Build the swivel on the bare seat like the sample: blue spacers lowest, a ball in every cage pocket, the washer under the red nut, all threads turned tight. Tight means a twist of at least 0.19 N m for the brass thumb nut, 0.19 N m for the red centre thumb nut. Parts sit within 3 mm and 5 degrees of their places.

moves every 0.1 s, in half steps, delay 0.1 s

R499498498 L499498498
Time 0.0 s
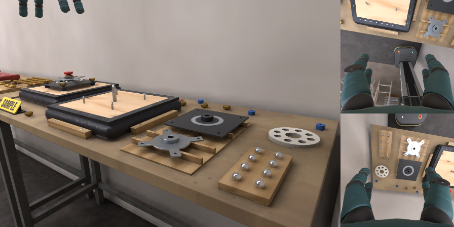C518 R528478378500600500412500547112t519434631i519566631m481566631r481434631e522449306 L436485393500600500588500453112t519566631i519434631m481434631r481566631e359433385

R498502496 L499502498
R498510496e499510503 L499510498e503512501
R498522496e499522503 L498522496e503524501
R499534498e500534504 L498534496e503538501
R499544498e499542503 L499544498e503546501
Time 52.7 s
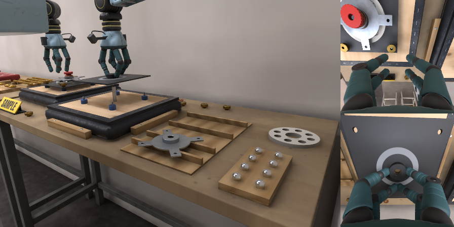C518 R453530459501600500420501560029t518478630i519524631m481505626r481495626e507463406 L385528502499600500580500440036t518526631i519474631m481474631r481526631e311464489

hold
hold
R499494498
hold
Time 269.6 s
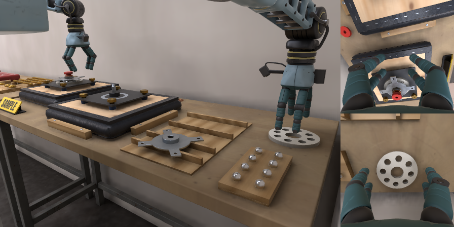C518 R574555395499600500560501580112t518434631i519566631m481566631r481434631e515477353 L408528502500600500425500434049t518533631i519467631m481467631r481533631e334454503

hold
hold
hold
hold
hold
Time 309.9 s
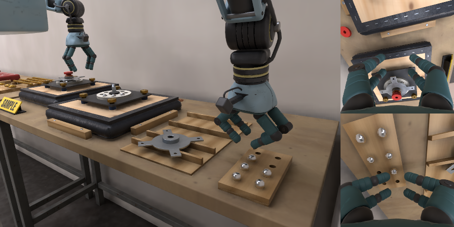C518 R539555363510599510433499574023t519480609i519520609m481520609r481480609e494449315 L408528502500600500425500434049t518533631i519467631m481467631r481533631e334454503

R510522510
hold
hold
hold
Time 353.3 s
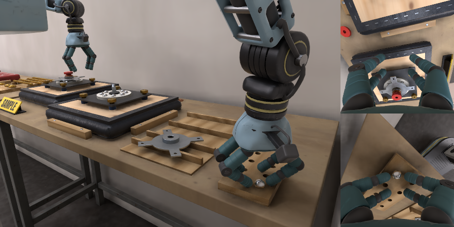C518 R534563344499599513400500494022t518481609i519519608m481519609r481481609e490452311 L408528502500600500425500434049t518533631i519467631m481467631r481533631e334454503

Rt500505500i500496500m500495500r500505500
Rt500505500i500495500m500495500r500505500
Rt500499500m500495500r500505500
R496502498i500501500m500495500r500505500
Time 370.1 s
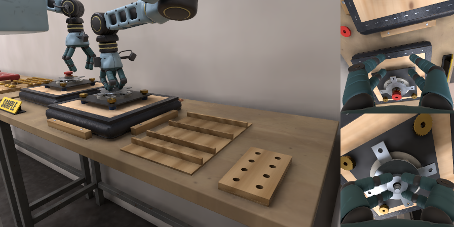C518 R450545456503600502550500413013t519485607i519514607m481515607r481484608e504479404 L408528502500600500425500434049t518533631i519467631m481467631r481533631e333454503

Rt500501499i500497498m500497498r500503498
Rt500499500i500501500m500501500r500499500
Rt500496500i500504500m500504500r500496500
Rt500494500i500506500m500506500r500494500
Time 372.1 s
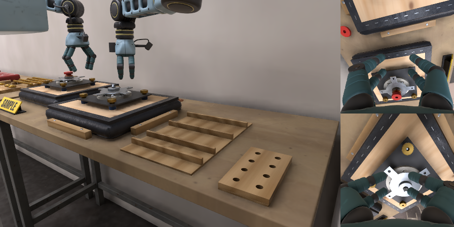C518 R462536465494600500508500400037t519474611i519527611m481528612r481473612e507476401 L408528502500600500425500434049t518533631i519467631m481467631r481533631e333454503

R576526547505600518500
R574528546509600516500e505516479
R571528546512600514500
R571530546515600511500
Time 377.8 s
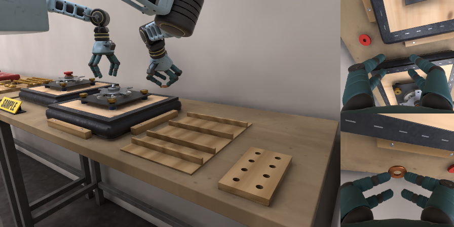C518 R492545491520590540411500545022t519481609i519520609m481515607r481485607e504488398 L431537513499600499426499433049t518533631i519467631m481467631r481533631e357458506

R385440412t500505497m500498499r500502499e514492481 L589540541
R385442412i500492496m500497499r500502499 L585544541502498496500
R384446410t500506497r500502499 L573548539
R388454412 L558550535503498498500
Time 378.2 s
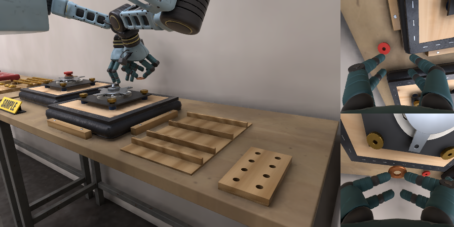C518 R471534476520590540411500545022t519482609i519520609m481512606r481487606e507487393 L448545521499600499427498432049t518533631i519467631m481467631r481533631e375464503

R399476421 L534550528
R417500436 L510548522
R447520462498502501500 L496538515
R473532482 L492526510
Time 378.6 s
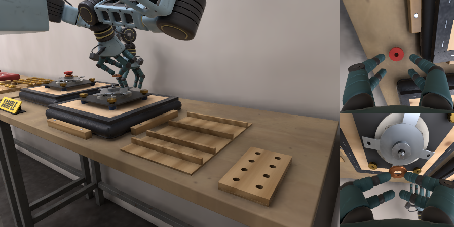C518 R454532462520590539411500545022t519482609i519520610m481511605r481488606e504490395 L453555526499600499427499432049t518533631i519467631m481467631r481533631e388473497

R491524494t500503498i500493496m500502501r500498501 L493514505
R498512497t500502499i500495497m500504502r500496502
Ri500494497 L499500498
hold
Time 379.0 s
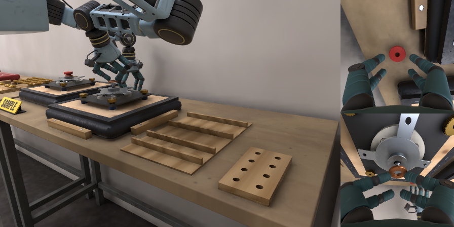C518 R453535461520590539411500546022t519482609i519520610m481514607r481485607e503492395 L453557527500600500427500432049t518533631i519467631m481467631r481533631e388474496

Rr500499501
hold
hold
hold
L498498497
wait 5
R501500497
R501502497500498500500
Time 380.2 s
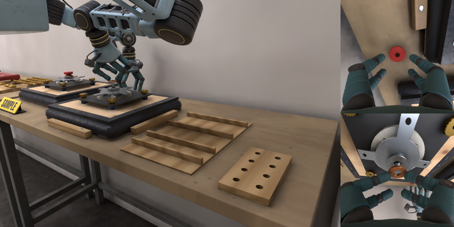C518 R453535461520590539411500545022t519482609i519520610m481515607r481484608e503492395 L453557527500600500427500432049t518533631i519467631m481467631r481533631e388474496

R499506496
R498508497
R499512498
R499512498
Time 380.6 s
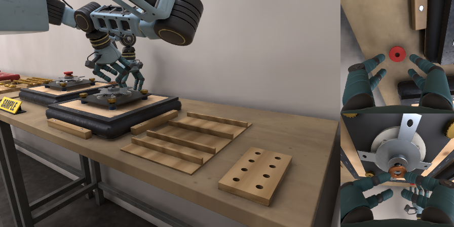C518 R453536461519590539411500545022t519482609i519520610m481515607r481484608e503492394 L453557527500600500427500432049t518533631i519467631m481467631r481533631e388474496

R499512498
R499512498
R499512498
R499510498
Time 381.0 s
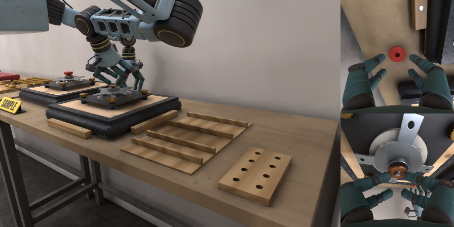C518 R453539461519590539411500545022t519482609i519520610m481515607r481484608e503493394 L453557527500600500427500432049t518533631i519467631m481467631r481533631e388474496

R499508498t500503499m500499500r500501500
Rm500500501
Rm500499500
Rt500504498i500494496r500501499
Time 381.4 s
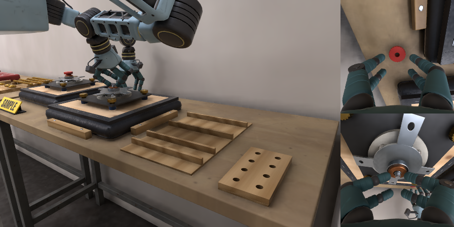C518 R453540461519590539411500545022t519481609i519519610m481514608r481485608e503493394 L453557527500600500427500432049t518533631i519467631m481467631r481533631e388474496

Ri500493496m500498499r500502499
Rt500505498i500492496
Rt500505497i500491495m500497498r500503498
L499508498
L499520498
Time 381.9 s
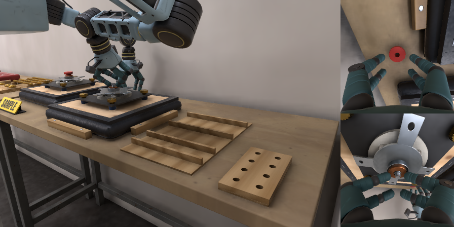C518 R453540461519590539411500545022t519482609i519520609m481512606r481487606e503493394 L453557527500600500427500432049t518533631i519467631m481467631r481533631e388474496

L498524497
L499520496
Rt500505498i500492496m500501501r500499501
Ri500491495m500501500 L499504498
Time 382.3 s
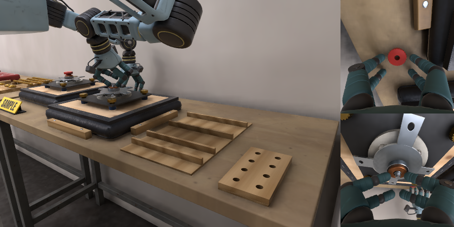C518 R453540461519590539411500545022t519481609i519519609m481511606r481488605e503493394 L453561527500600500427500432049t518533631i519467631m481467631r481533631e390476495

hold
Rm500499500r500501500
hold
R499500498
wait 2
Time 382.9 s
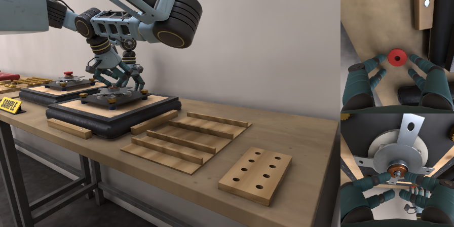C518 R453540461519590539411500545022t519481609i519519609m481511606r481488606e503493394 L453562527500600500427500432049t518533631i519467631m481467631r481533631e390477494

hold
hold
hold
R499500498
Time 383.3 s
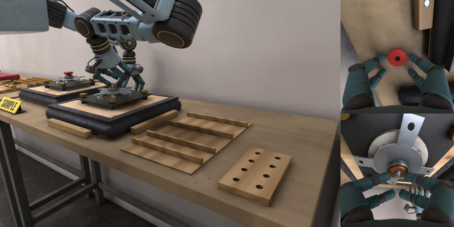C518 R453540461519590539411500545022t519481609i519519609m481511606r481489606e503493394 L453562527500600500427500432049t518533631i519467631m481467631r481533631e390477494

hold
hold
Rt500503498i500495497 Lt500490500i500510500m500509500r500490500
Rt500501500i500499500 Lt500488500i500512500m500512500r500488500
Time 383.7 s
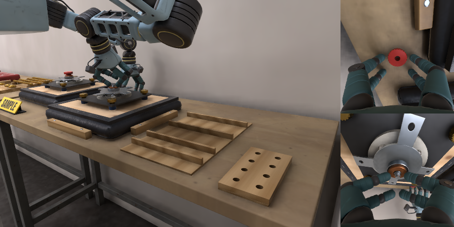C518 R453540461519590539411500545022t519481609i519519609m481511606r481489606e503493394 L453562527500600500427500432049t518533631i519467631m481467631r481533631e390477494

Rt500498500i500502500m500502500r500498500 Lt500489500m500512500
Rt500496500i500504500m500504500r500496500 Lt500497499i500506499m500506499r500494499
Rt500492501i500507501m500511501r500489501 Lt500493497i500513496m500509497r500490496
Rt500492503i500508503m500513504r500487504 Lt500488495i500521492m500515494r500484493
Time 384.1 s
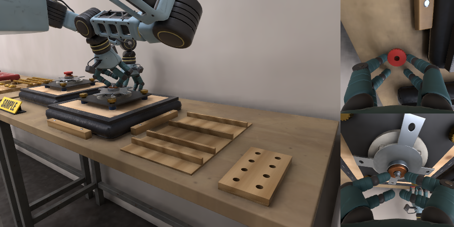C518 R453540461519590539411500545024t519480609i519521609m481512606r481487606e503493394 L453561527500600500427500432034t518524632i519474632m481478631r481522631e390477494

Rt500495502i500504502m500511505 Li500520493
R499498498i500502501m500508504r500493504 Lt500486496i500522493m500512496r500488496
Lm500506498
Lr500497500
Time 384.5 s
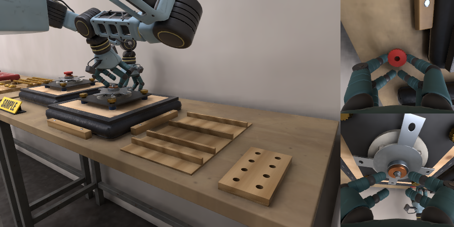C518 R453540461519590539411500545038t519473612i519527611m481525611r481475610e503493394 L453562527500600500427500432031t518523630i519476631m481493625r481507625e390477494

L498490497m500502500
R499500498 L498474497500498500500
Rr500499500 L496450488499492498500
R501500497 L496422466497478499500
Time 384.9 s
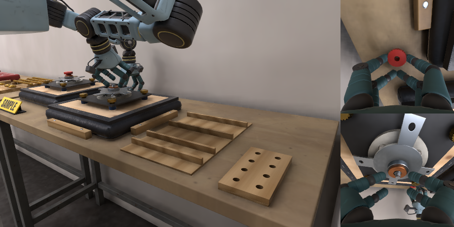C518 R453540461519590539411500545038t519473612i519527611m481527611r481474611e503493394 L453559527500600500428500431031t518523630i519476631m481493626r481506626e388474496

R501492497 L493408437498458501500
R503474498 L491410406498434501500
R520458494497500502500 L489422386498414501500
R560450485487500506500 L489436371498404501500
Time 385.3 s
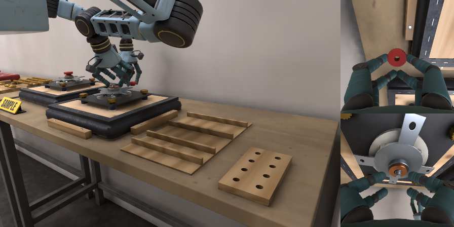C518 R453538461519590539411500545038t519473612i519527611m481527611r481473611e503493394 L452545517500600500445500416031t518523630i519476631m481493626r481506626e381466501

R601454477478500510500 L487446365498400501500
R632466469469500514500 L489452361498400501500
R644478466465500517500 L489454361498400501500
R649486465464500518500 L489456361497400502500e525468490
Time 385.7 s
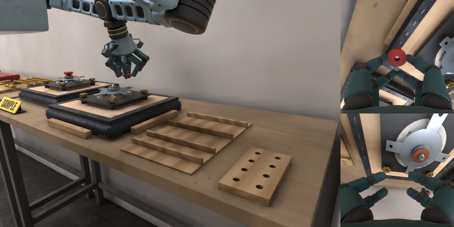C518 R469531457514595528410500544038t519473612i519527611m481527611r481473611e511486385 L451535494501600500503500400031t518523630i519476631m481493626r481506626e377459503

R643488467465502517500 L488458363497402502500e534470486
R625490469469502514500 L486462361498406501500
R602492475478500510500 L487474368498418501500
R574496480486500505500 L489498386498442501500
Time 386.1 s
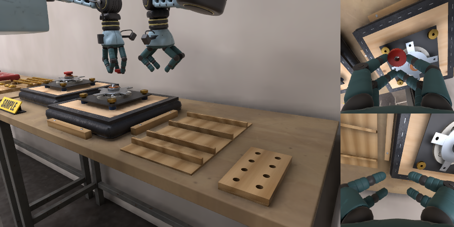C518 R495529451503600507411500545038t519473612i519527611m481527611r481473611e515478374 L449527469500600500560500420031t518523630i519476631m481493626r481506626e382453501

R547498487494500502500 L491518414498466501500
R522498492 L493532451
L494530480
L497520495
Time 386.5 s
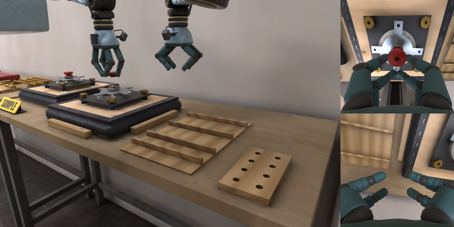C518 R505528448499600501411499545038t519473612i519527611m481527611r481473611e516477372 L448529452500600500580500439031t518523630i519476631m481493626r481506626e389454498

L497508499
hold
hold
L497498499
hold
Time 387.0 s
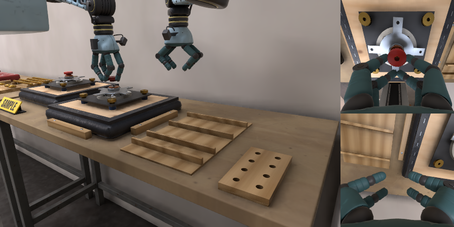C518 R505528448500600500411500545038t519473612i519527611m481527611r481473611e516477372 L447532452500600500580500440031t518523630i519476631m481493626r481506626e390455497

R497498502
L497498502
R496500501
hold
L497500499
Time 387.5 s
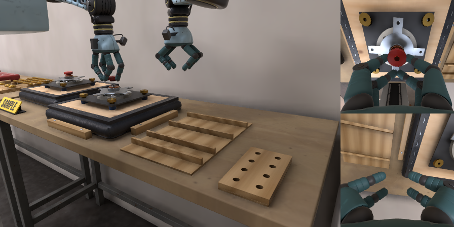C518 R505528448500600500411500545038t519473612i519527611m481527611r481473611e516477372 L447532452500600500580500439031t518523630i519476631m481493626r481506626e389455497

R497498499
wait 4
Lt500488497i500522492
hold
hold
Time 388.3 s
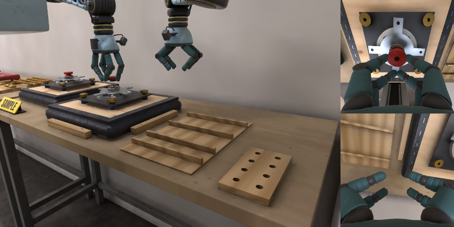C518 R505528448500600500411500545038t519473612i519527611m481527611r481473611e516477372 L447532452500600500580500439031t518523630i519476631m481493626r481506626e389455497

hold
L497502499502498499500
L497504499
L497508499
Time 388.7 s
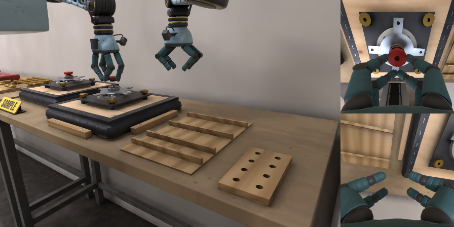C518 R505528448500600500411500545038t519473612i519527611m481527611r481473611e516477372 L447532452500600500580500440031t518523631i519476631m481493626r481506626e389455497

L497510499
L497512499
L497510499
L497506499
